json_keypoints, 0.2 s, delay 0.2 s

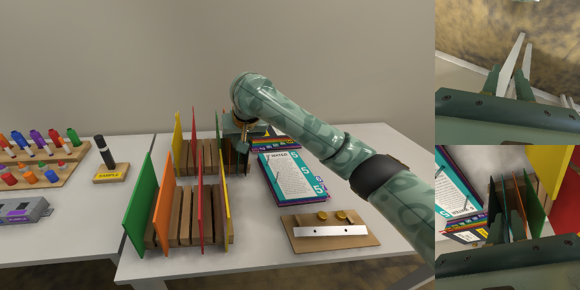R 604 -179 997, 41 -7 -91, 14 99 -1, 15. L 294 149 662, 19 -22 -96, 8 97 -21, 28. Base. Head -12 37. Camera 172 -19 1336, 78 -17 -61, -21 -98 0
{"right": {"points": [554.8, -170.6, 1105.9, 601.8, -196.7, 997.1, 606.7, -161.7, 996.6]}, "left": {"points": [270.3, 175.5, 776.4, 295.6, 172.4, 656.7, 291.6, 125.2, 666.9]}, "base": [0.0, 0.0, 0.000], "head": [-0.214, 0.649]}

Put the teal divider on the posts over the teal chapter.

{"right": {"points": [554.5, -169.5, 1105.5, 602.4, -189.0, 996.8, 605.2, -168.9, 996.3]}, "left": {"points": [270.2, 175.6, 776.4, 295.6, 172.5, 656.7, 291.6, 125.2, 666.9]}, "base": [0.0, 0.1, 0.000]}
